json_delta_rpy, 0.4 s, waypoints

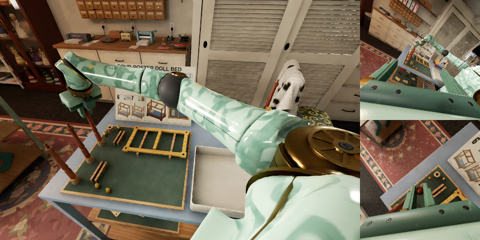R 709 -168 193, 41 5 -91, 12 -99 0, 18. L 353 405 368, 49 -86 -14, -78 -51 36, 110. Base. Head -48 40. Camera 130 -63 545, 51 -57 -64, -74 -67 0

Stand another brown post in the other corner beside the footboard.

{"right": {"position": {"x": -8.6, "y": -9.2, "z": 41.0}, "rotation": {"roll": 0.0, "pitch": -0.1, "yaw": 0.0}, "grip": 0.00}, "left": {"position": {"x": -0.1, "y": -0.1, "z": 0.1}}, "base": {"forward": -0.1, "left": -0.2, "turn_left": 0.0}}
